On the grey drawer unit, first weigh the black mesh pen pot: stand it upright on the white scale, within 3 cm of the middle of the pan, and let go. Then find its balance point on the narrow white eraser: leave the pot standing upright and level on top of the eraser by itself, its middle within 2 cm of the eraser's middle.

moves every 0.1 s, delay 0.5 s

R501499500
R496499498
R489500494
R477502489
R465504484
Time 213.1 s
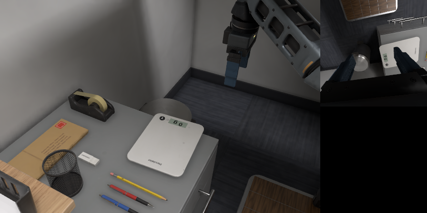C539 R553609415500600499453500412094e593570338

R456504481e487499499
R453505479e472489488
R451505478e462481480
R450505477e466484485
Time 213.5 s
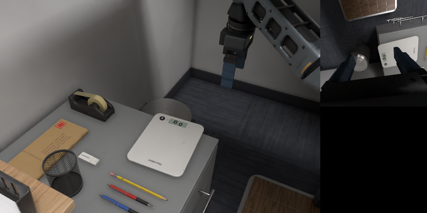C539 R548609413500600499453500412094e593570338

R449505478e474492495
R450505478e478495500
R450505478e477495501
R450506478e475493501
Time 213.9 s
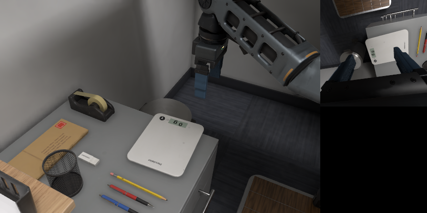C539 R531612405501600499453500412094e587569337

R450506478
R449505477
R450505477
R450506477
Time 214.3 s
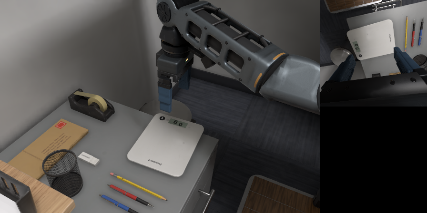C539 R506614394501600500453500411094e572564334

R450507477500500501500
R450508478
R451510478
R451512478e465488515
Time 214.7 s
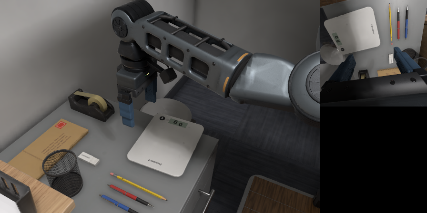C539 R485617384501600500453500411094e559560334

R452513479e467493522
R456515481e468494526
R466515484e473493524
R477512488e480493518
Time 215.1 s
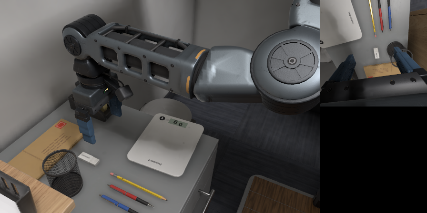C539 R463621374501600500453501411094e545554337

R487507493
hold
R500499500
hold
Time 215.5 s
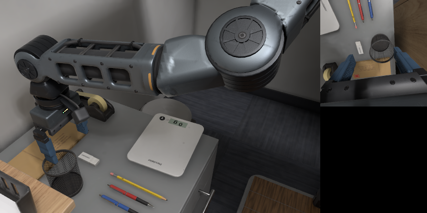C539 R445628365501600501454501411094e531550347

hold
hold
hold
R502497501
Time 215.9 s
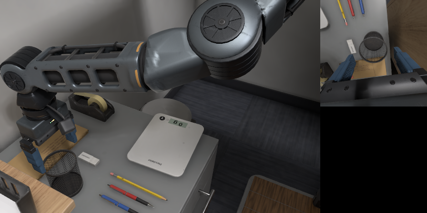C539 R441630363500600500453500411094e528549350

hold
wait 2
R500503501
R500510501
R500519502
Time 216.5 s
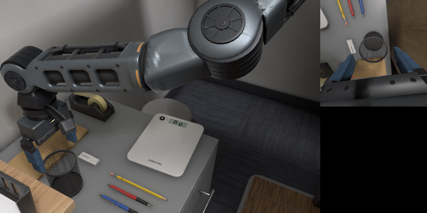C539 R441630364500600500453500412094e528549349

R500525501
R500526501
R501522500500500500500
R501516500
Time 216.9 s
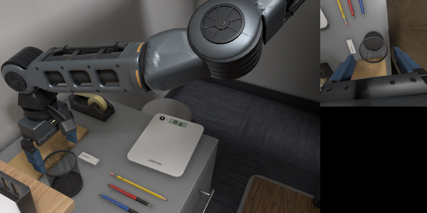C539 R441632364500600500453500412094e527549351

R501511500
R501505500
hold
hold
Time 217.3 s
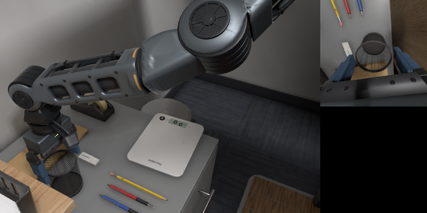C539 R441644364500600500453500411094e524550357

R501498500500500500481
hold
hold
hold
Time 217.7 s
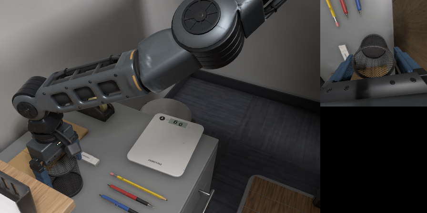C539 R441647364500600500453500412094e523551360

hold
hold
R501497501
R501490501
R502480501500500500493
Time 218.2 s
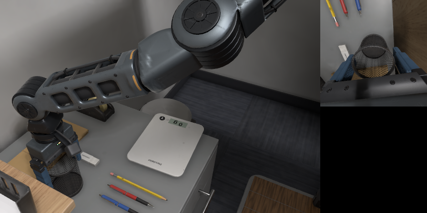C539 R441647364500600500453501412081e523551360

R507468503
R516462508
R531471515e533515475
R543484522500500500500
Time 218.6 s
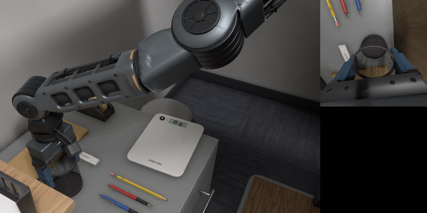C539 R441646364500600500453500412080e523551359

R550494526
R551497525
R551498525
R551498526
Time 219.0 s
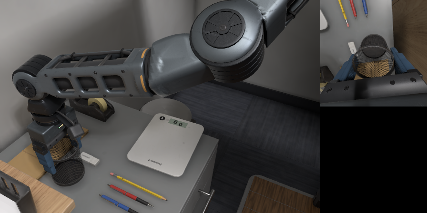C539 R447633367500600500453500411080e533553348

R551498526
R551498526500500499504
R551498526
R551500525500500500500
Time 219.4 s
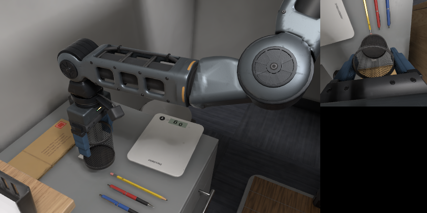C539 R468632378499600500454499411080e551563344

R545508522
R538516519
R524519513
R512517506
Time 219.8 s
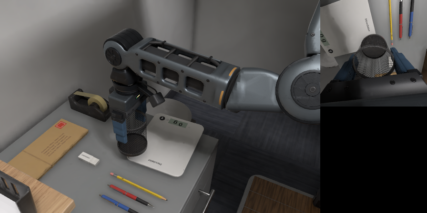C539 R486632387500600500454499411080e563569345

R505513502
R502508500
R501503500
hold
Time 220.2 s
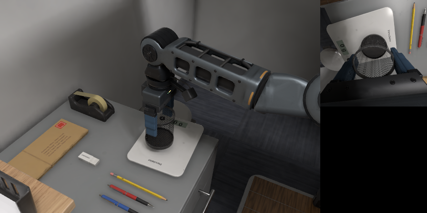C539 R504638397499600499454499411080e578574347

hold
R501499500
R501500500500500500514
hold
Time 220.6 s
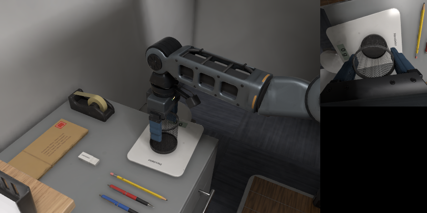C539 R505643397500600499454500411080e579575348

hold
hold
hold
hold
R501498500
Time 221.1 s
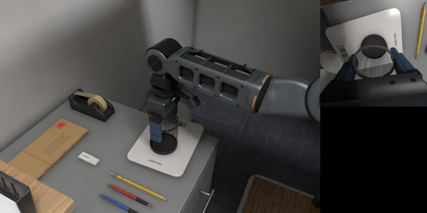C539 R505643397500600499454500411080e579575348

R501492500
R501483500
R500475500
R501471500
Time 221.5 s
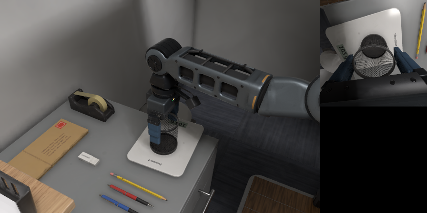C539 R505643397500600499454500411094e579575348

R501474500
R501481500
R501490500
R501495500
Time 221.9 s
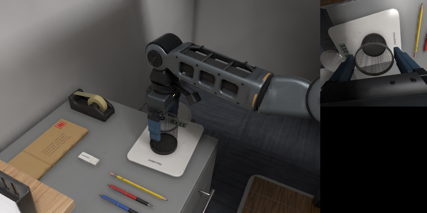C539 R505639397500600500454500411094e579575347

hold
R501499500501501500500
R501499500
R501498500500500500500
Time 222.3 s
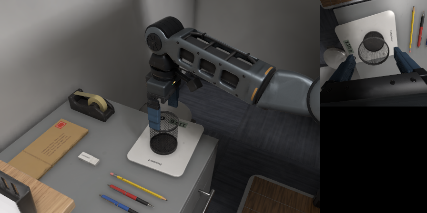C539 R505630397500600499454500411094e579574346

hold
R501500500
R501506500
R501513501
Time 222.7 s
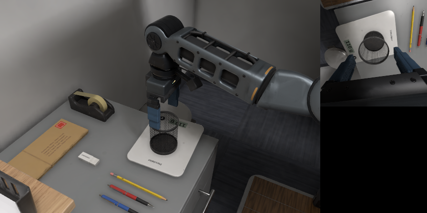C539 R505630397500600500453500412094e579574346

R500521501
R500526500500499501500e500502503
R501523500
R501516500
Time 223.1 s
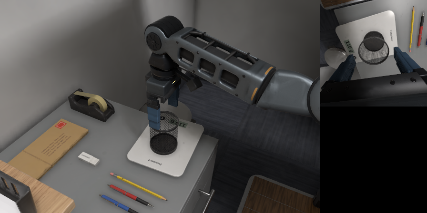C539 R505630397500600500453500412094e579574346

R501507500
R501501500
hold
hold
